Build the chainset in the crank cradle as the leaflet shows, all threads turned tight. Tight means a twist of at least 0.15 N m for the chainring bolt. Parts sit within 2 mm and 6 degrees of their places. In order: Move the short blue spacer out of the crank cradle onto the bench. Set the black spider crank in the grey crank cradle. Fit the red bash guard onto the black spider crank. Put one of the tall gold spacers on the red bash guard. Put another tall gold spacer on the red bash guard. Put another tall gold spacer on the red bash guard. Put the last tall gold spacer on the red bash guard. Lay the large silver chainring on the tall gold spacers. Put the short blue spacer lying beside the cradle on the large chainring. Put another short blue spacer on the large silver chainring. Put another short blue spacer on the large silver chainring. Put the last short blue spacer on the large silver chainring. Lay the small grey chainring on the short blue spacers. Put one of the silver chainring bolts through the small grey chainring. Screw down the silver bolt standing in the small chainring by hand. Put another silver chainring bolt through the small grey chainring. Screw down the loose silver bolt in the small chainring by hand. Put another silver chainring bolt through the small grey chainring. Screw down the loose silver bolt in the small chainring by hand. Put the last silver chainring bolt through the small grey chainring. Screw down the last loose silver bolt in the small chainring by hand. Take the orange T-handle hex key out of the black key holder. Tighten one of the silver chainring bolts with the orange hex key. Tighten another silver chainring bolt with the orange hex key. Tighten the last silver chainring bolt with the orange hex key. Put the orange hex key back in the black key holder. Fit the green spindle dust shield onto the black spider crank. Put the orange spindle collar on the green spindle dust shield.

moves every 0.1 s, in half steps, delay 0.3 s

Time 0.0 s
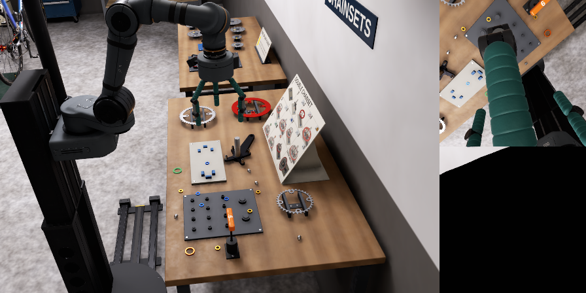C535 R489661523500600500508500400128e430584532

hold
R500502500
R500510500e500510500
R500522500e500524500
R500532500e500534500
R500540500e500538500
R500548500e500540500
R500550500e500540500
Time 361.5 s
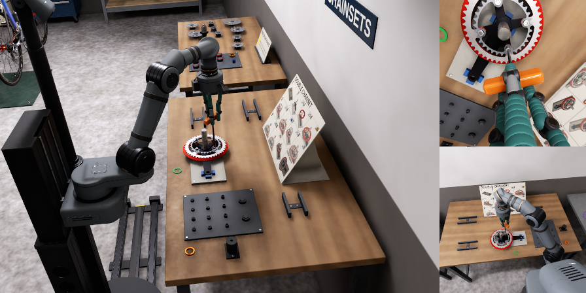C535 R482717615502600498516502599027e443648571

hold
hold
hold
R500500500500506500500
R499498498500512500500
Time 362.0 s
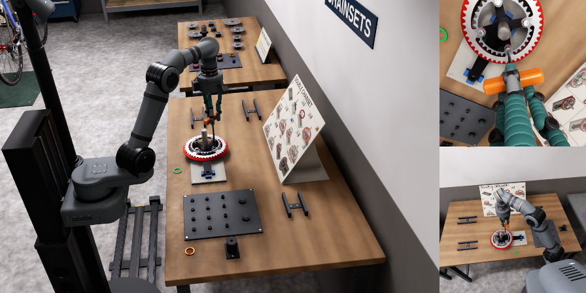C535 R482717615501600498516502599027e443648572

R499498498498520501500
R499496498500524503500
R500498500501520502500
R500498500500512500500
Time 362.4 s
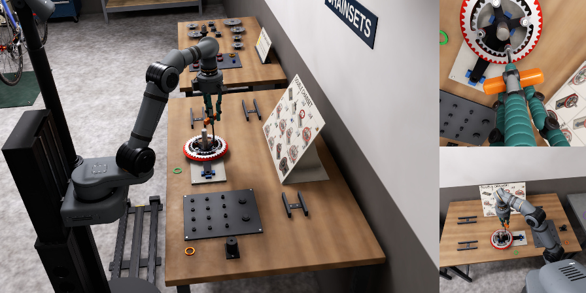C535 R482717615501600497527502596027e443648572

R499498498500506500500
hold
hold
hold
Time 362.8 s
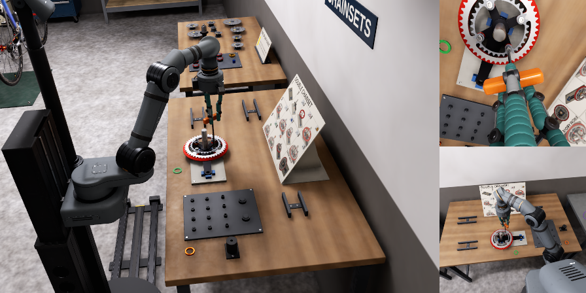C535 R482717615500600498535502594027e443648572

R500502500
hold
R500504500
hold
R500502500
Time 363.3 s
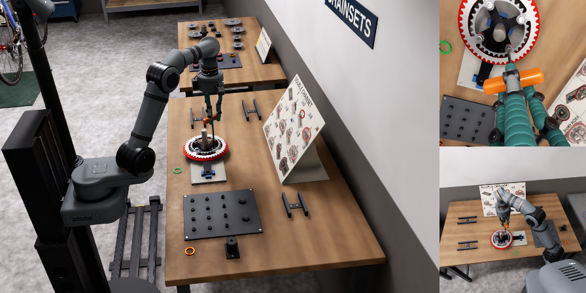C535 R482717615500600498535502594027e443648572

R500504500
R500506500
R500500500
hold
hold
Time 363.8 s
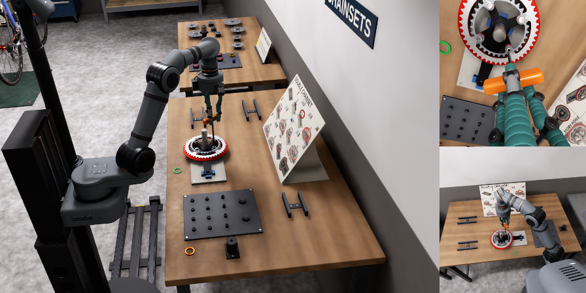C535 R481717615500600498535502594027e443648571

hold
hold
hold
R501500502500492500500
R501498502500482500500
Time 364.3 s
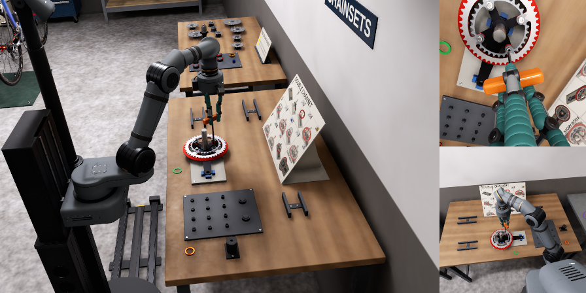C535 R481717615500600498535502594027e443648572

R501498502502470499500
R501498502503464500500
R501498502501470502500
R501498502501480502500
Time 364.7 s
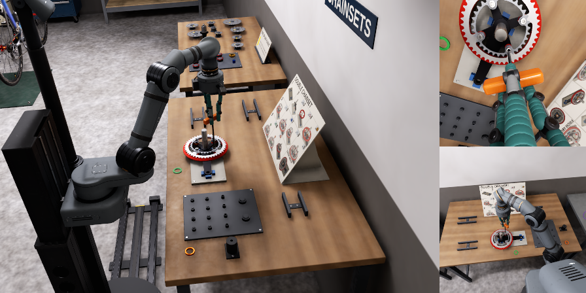C535 R482717615500600498522502597027e443648572

R501500502500490500500
hold
hold
hold
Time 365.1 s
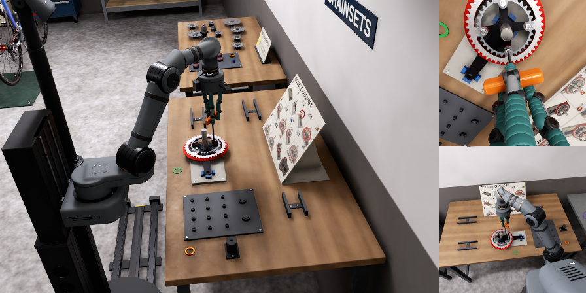C535 R482717616500600499506501600027e444648572

hold
R500502500
hold
R500504500
hold
R500500500
hold
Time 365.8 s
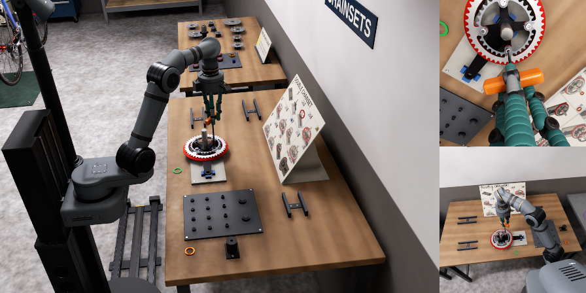C535 R482717616500600499506501600027e444648572

hold
hold
hold
hold
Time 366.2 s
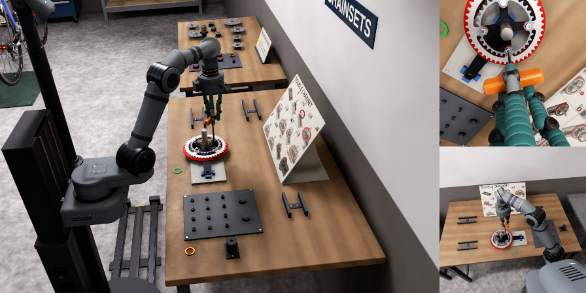C535 R482717616500600499506501600027e444648572

R499498498500510500500
R499498498500520500500
R499498498500522500500
R499498498501518502500
R500498500501510502500
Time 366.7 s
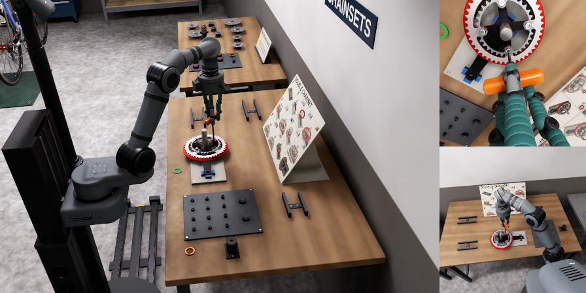C535 R482717615500600499513501599027e443648571

R500500500500504500500
hold
hold
hold
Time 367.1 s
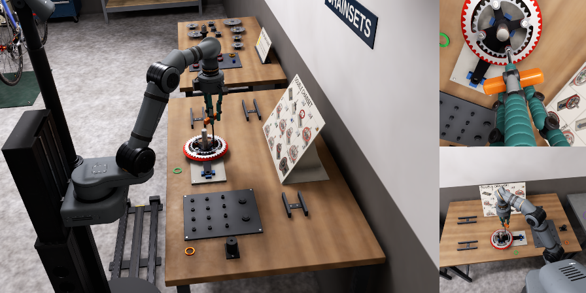C535 R482717615499600499522501597027e443648571

R500500500
R500502500
R500504500
hold
R500502500
R500504500
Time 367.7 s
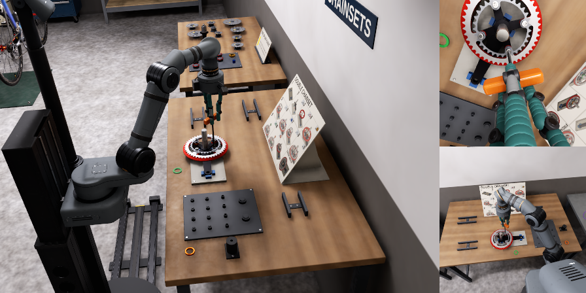C535 R482717615500600499522501598027e443648571

R500504500
R500504500
R500504500
R500504500
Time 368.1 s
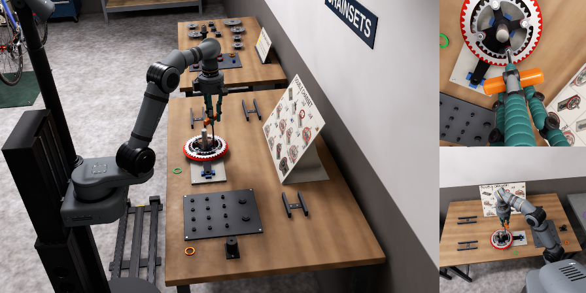C535 R482718615500600499522501598027e443648571

R500504500
R500500500
hold
hold
hold
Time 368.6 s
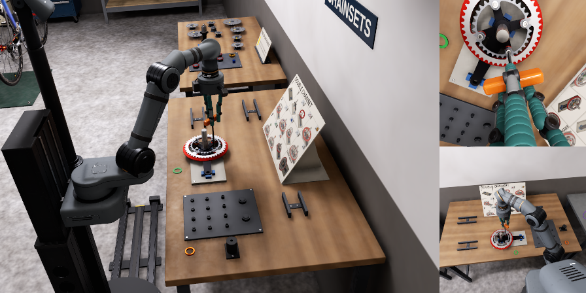C535 R482719615500600500522500597027e443648571

hold
hold
R499500498500538500500
R497500497500576500500
R496500498498588501500
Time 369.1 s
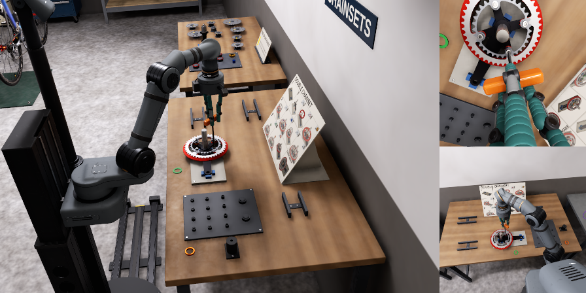C535 R482719615500600500526501597027e443648571

R496500498498590501500
R496500498498590501500
R496500498501590502500
R494500500501588502500
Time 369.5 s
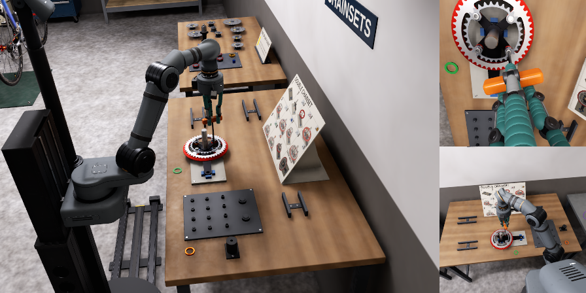C535 R481719615500600500575501566027e443647571

R496500501498588501500
R494500502498590501500
R496500501500590503500
R496500501501590502500
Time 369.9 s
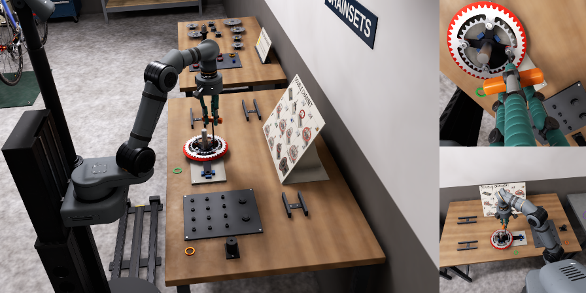C535 R480719615500600500600500504027e442646570

R497500503500590503500
R497500505500590503500e501504502
R497500505500590503500
R498500504501588502500
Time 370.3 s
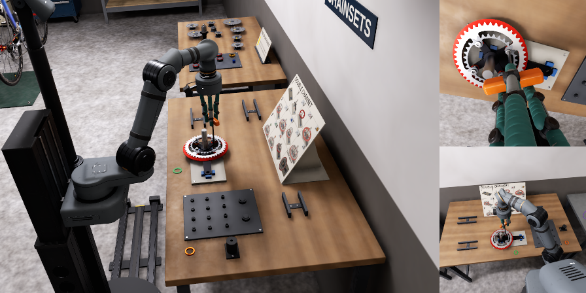C535 R480719616500600501580501440027e441645570

R498500504501590502500
R498500504501590502500
R500500506501590502500
R501500504501590502500
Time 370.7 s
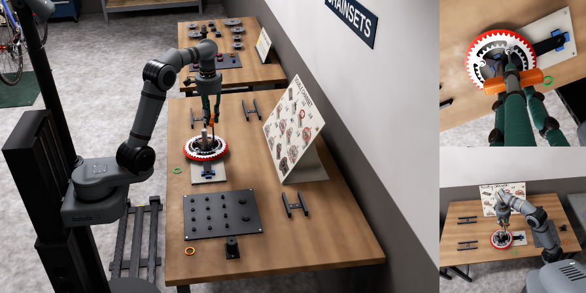C535 R479719616500600501524500403027e440645571

R501500504501590502500
R503500503501588502500
R503500503501586502500
R503500503501572502500e506504500
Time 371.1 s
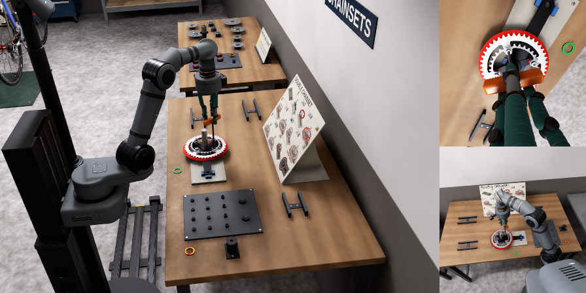C535 R480719617501600500449501414027e440645573

R501500502500554500500
R501500502501542502500
R501500502501534502500
R501500502501532502500
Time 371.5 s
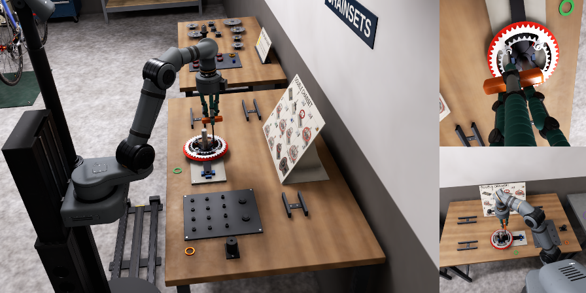C535 R480719618501600500414501449027e440646574

R500500500500530500500
R500500500501530502500
R502500499501532502500
R502500499501532502500
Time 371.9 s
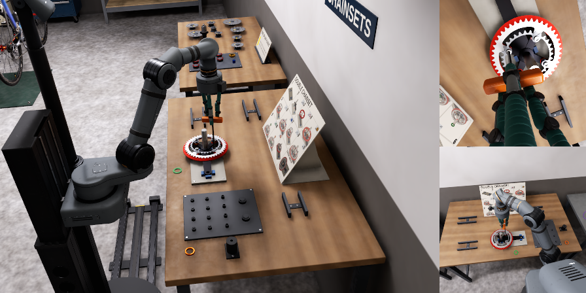C535 R481719618501600499405501468027e440646574

R500500500500530500500
R500500500500524500500
R500500500501516502500
R500500500501512502500
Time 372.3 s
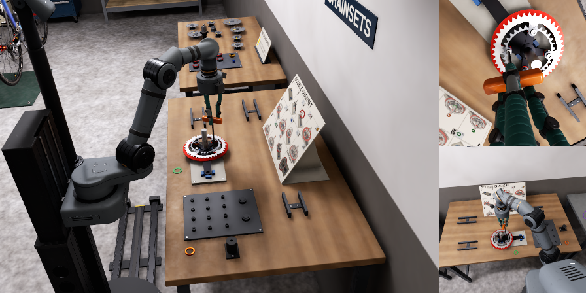C535 R481719618501600499400501491027e440645574

R500500500500512500500
R500500500500512500500
R500500500501512502500
R500500500500498500500
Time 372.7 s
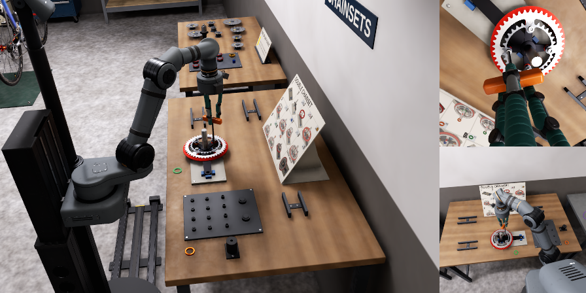C535 R481719618501600499400501501027e440646575

hold
hold
hold
hold
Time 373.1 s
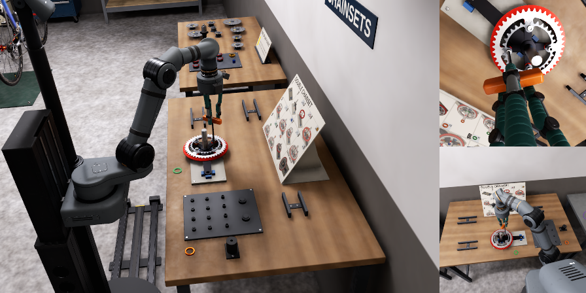C535 R481719618501600499400501502027e440645575

hold
R500496500500502500500
R500492500
R500490500
R500490500
R500492500
hold
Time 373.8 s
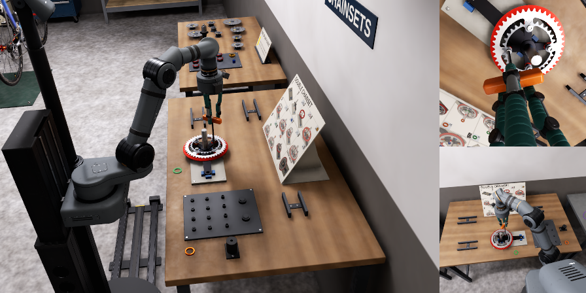C535 R481718618501600499400501502027e440645575

hold
R497494500500492500500
R496486498500480500500
R490484498500462500500
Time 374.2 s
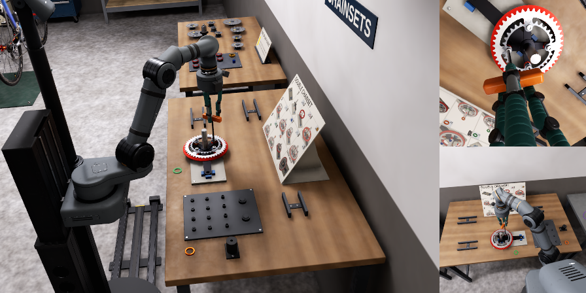C535 R481716618501600499400501502027e440645575

R485488497500446500500
R482490497498434501500
R480488496498428501500
R480488496500424500500
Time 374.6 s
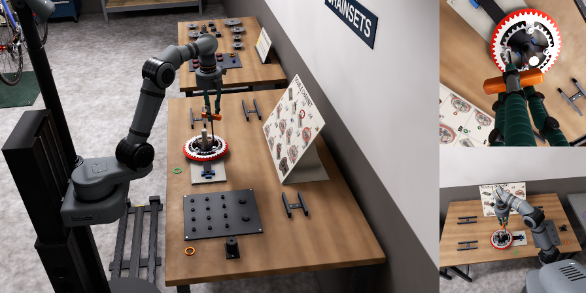C535 R480714617501600499402501481027e439644574

R480488496501424502500
R480488496500424503500
R482488497498424501500
R482488497498424501500
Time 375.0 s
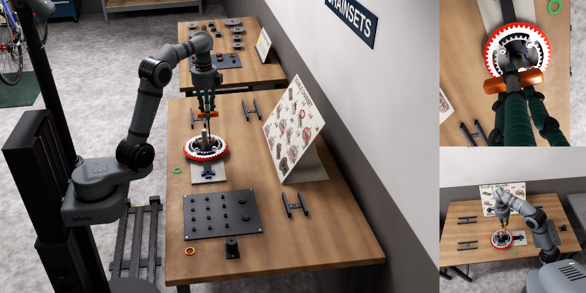C535 R475711616501600499427500432027e436643571

R480488496500424500500
R480488496500426500500
R480488496498426501500
R482488497498424501500
